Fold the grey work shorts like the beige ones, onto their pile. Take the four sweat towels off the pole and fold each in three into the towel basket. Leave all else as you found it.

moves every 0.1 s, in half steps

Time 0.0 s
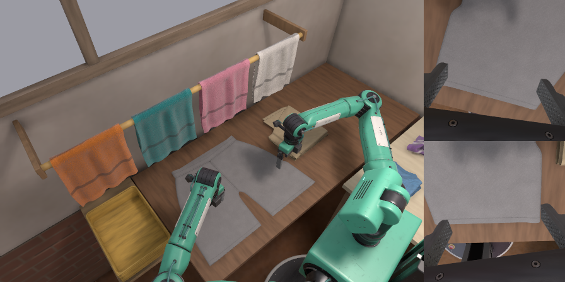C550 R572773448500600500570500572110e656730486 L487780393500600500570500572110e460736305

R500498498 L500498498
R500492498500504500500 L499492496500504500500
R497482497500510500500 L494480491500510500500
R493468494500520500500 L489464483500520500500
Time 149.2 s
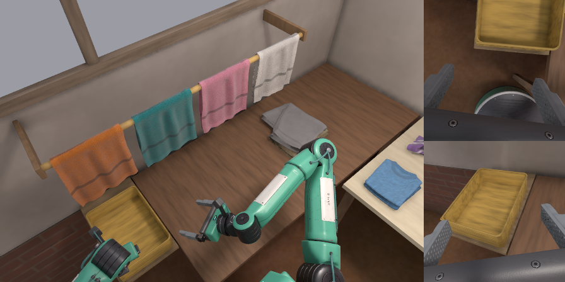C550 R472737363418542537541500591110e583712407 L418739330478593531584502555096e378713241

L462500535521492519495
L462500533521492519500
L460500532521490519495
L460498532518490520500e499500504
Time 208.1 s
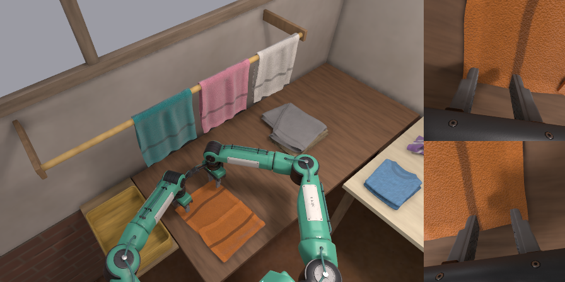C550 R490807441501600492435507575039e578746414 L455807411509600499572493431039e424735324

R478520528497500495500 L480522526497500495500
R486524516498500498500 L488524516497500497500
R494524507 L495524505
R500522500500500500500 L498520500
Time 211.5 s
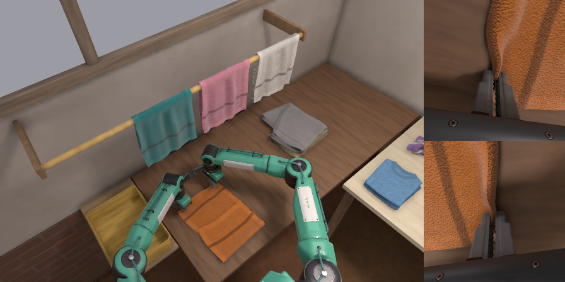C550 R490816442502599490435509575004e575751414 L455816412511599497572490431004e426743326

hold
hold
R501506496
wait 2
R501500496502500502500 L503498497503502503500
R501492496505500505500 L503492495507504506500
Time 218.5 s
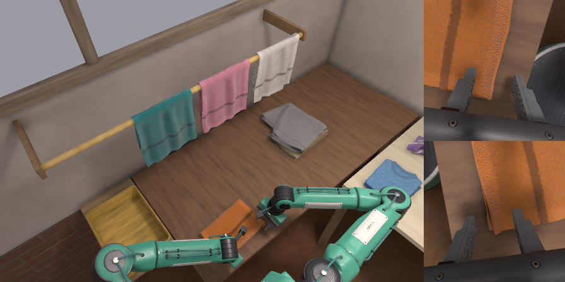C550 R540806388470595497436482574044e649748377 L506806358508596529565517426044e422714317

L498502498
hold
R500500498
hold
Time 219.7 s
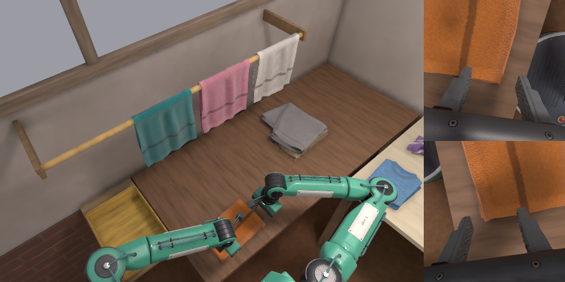C550 R537792391483598495435493576054e640747387 L502792361508598517565508424054e419710313

R477474522497502487500e453488539 L479474522488500499500
R474478527497500487500e450484541 L476478528488500499500
R471480533498500489500 L468482534488500499500
R465486538498502489500 L463484539488502499500e495514503
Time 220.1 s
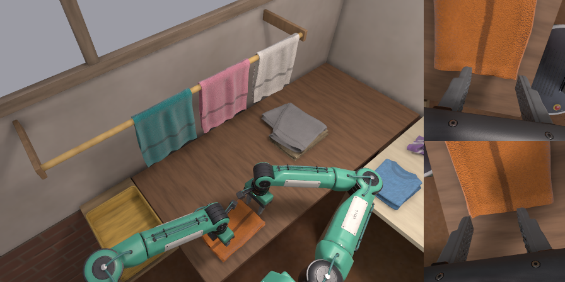C550 R531787398492599493435500576054e629744395 L497788368508599507564500424054e418712313

R465488540498502489500 L460488543488502499500
R468492536498502489500 L465492538492500500500
R476496528 L474496527494500499500
R487498512501500496500 L487496514
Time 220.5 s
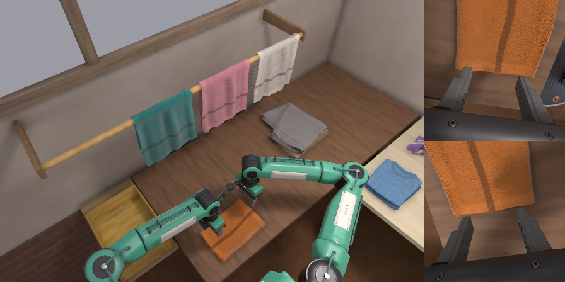C550 R525787406498600491436505577054e619743402 L490786376509600500564494423054e417715314

R498496502
R500496498500500500500
hold
R498500500 L498500500
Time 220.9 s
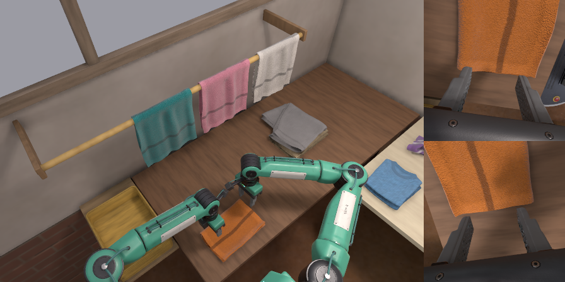C550 R525786406498600491436506577054e618743402 L490786376509600501564495423054e417715314

R493506503 L495506503
R490514508 L490514508498500500500
R487524514498498498500 L485524515496500499500
R484530517497498495500 L481532521496500499500
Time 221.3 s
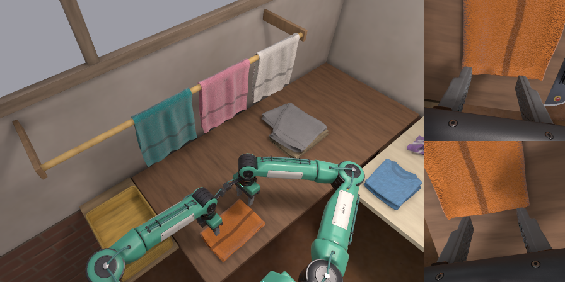C550 R523791408500600490436507576054e616744403 L487790379509600499564493423054e417718315

R482534519 L482536519497502497500e502526511
R482534517498500498500 L485536515497502497500e502528511
R487536512497500497500 L487536514e502530511
R490536510497498497500 L488536510496500499500e504530511
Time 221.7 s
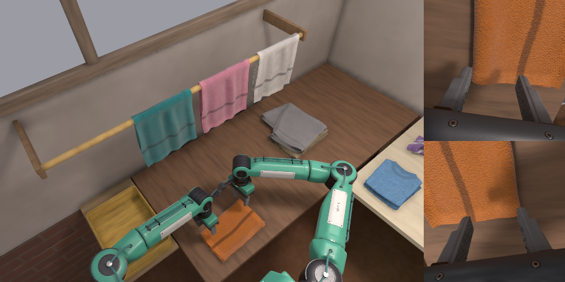C550 R520799412502599487436511576054e611746406 L484799382511599496563490423054e417724317

R492538509498498498500 L490538508
R492538507498500498500 L493538505497500497500
R496538501498500498500 L496538501
R498538498 L496538499498502500500
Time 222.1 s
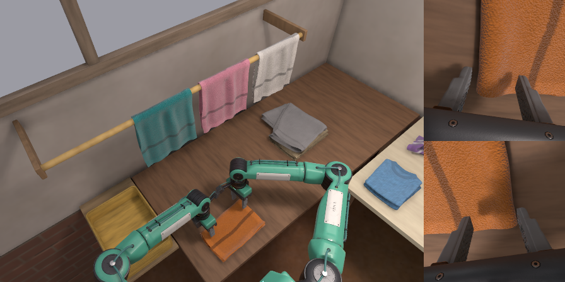C550 R519807413504599486435513575054e608749407 L483807384512599493563487423054e417730319

R500532498500500498500 L500532498498502500500
R500522498e493504503 L500522498
R498510498e493496503 L500510498
Re498496502
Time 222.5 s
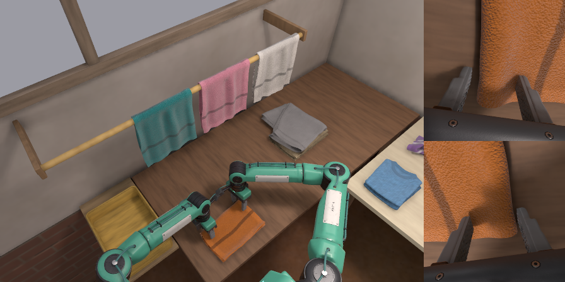C550 R519812414505599486435514575054e608750407 L483812384512599492562486423054e417734320

hold
hold
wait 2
R500500498 L498500498
R500504498 L500504498
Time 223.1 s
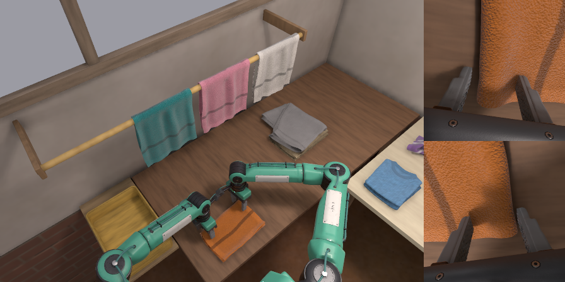C550 R519812414505599486435514575054e608750407 L483812384512599492562486423054e417734320

R501506496 L500506498
R501506496 L501506496
R499506496 L501506496
R499506496 L501506496
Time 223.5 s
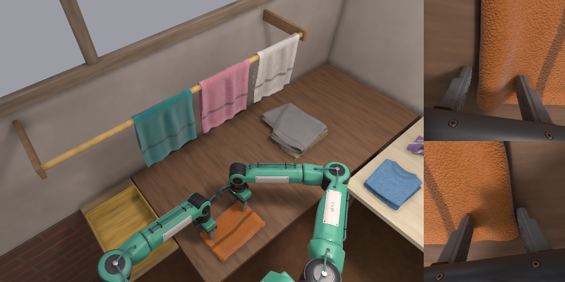C550 R519814413505599486435514575054e608750407 L483813384512599492562486423054e417735320

R501508496 L500506498
R500508498 L500506498
R500506498 L501506496
R501506496 L501506496
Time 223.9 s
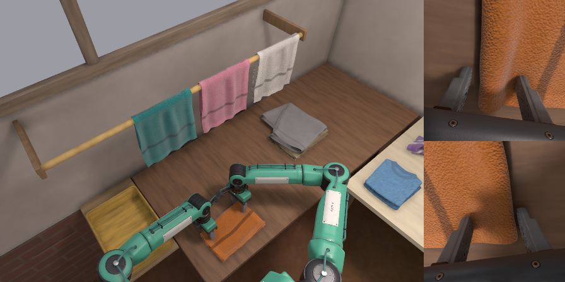C550 R519815413505599486435514575054e608751407 L483815384512599492562486423054e418736320

R501506496
hold
R501504496500500500492 L503504497500500500492
R503504495 L503504495
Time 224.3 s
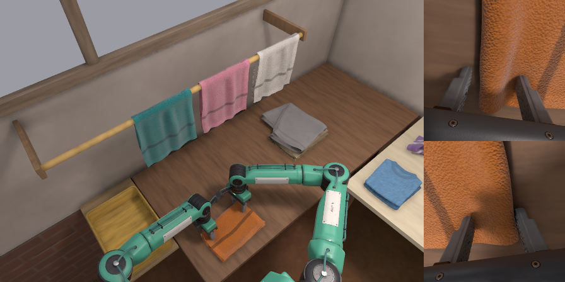C550 R519815413505599486435514575046e608751407 L483815383513599492562486423047e418736320

R506504493500500500489 L506502491500500500486
R506502493 L504502493
R504504493502500500490 L504504493502500500490
R506504491 L506504491502500500490
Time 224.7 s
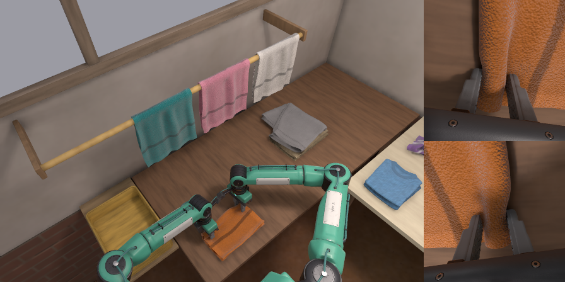C550 R520815412505599486435514575030e609751407 L484815382513599493562486423031e417736320

R506504493500500500497 L504504491500500500496
R506504493 L504504491500500500500
R506504493500500500492 L504504491500500500490
R506504491 L506504491500500500490
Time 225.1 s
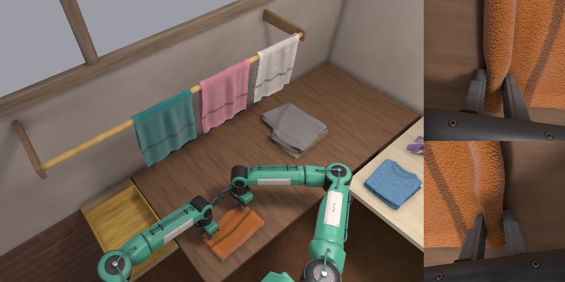C550 R521815411505599485435514575020e610751406 L485814381513599493562486423020e417736320

R506506493502500500493 L506506491500500500494
R506504493 L506504491
R506504491500500500491 L504506491500500500492
R506504491 L504504491
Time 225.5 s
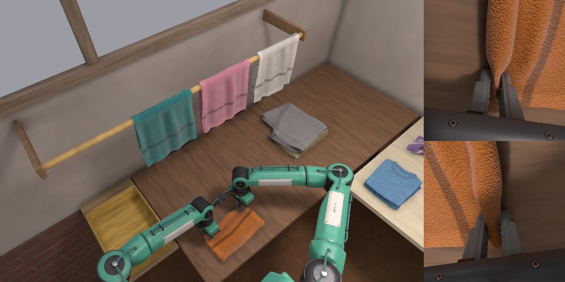C550 R521815410505599486436514575015e611751406 L486814380513599493562486423011e417735320

R506506491500500500492 L504504491500500500494
R506506491500500500492 L506506489500500500494
R506504493500498500493 L504506491500500500495
R505504495500498500493
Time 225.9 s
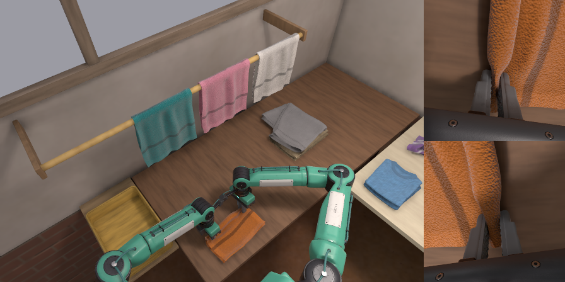C550 R522814409505599486435514575014e612751405 L487814379513599494562487423009e417735319

R503506497500500500493 L501504496
L501504496498500502500
R503506497
hold
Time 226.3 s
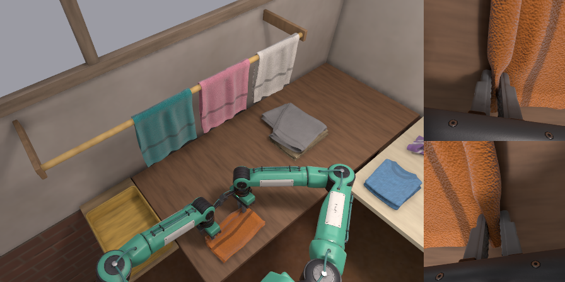C550 R522814409504599486435514575013e612751405 L487814379512599493562487423009e417735320

hold
R503492497502500500500 L501492494500500500500
R505476495 L504476493502500500500
R504454493503502503500 L506456491504500501500
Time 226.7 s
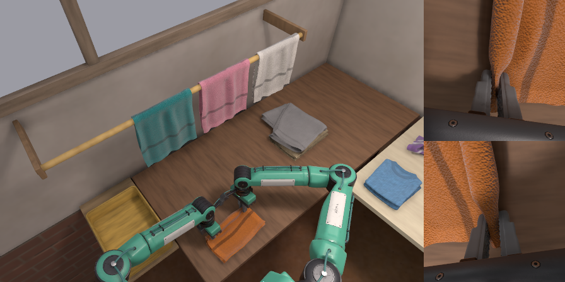C550 R523811408504599486436513575012e613750405 L487811379512599494562488423008e417734319

R502436490 L506438491504500501500e498460491
R504430489503502503500 L504432491505498503500
R504428491505502505500 L504432493
R505428487505504505500 L501430494503502503500
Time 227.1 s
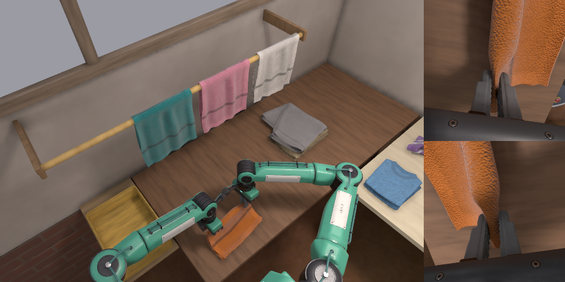C550 R524796407500599490437508577012e616746404 L488797378511599497563491423008e416725317

R501426484503506503500 L497426495503506503500e501462488
R502422482503508503500 L493422492505508503500e499456484
R500420480503508503500e502472498 L492420490505508503500e498456481
R499418475505508503500 L490420490505508503500e496462481
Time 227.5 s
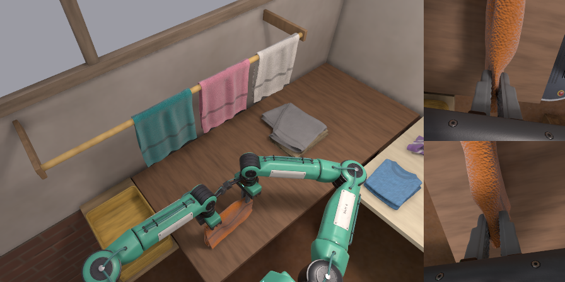C550 R524780403498600492441505580012e617741403 L487780376508600500559495419008e416716313

R498424473505508503500 L488426487503508503500e497466483
R495434474503508503500 L486434487503508503500e494470480
R491442476503508503500 L486440487503510503500e492474480
R487456477503510503500 L485458485503512503500e489484483
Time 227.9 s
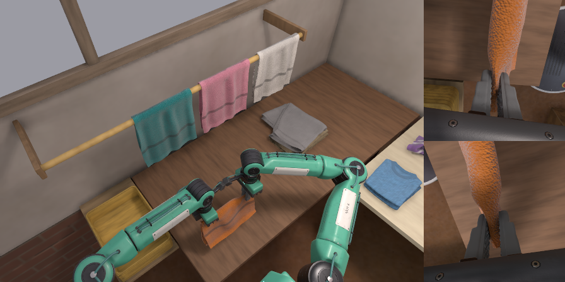C550 R523767398496600496446501584012e615736403 L484767374507600502554498416008e414708309

R482466478502512502500 L481468484503514503500e485490483
R473476472502516502500 L471476482502516500500e478496479
R464478466502518500500 L461478479502520500500
R456480458500520500500 L449480479500522500500
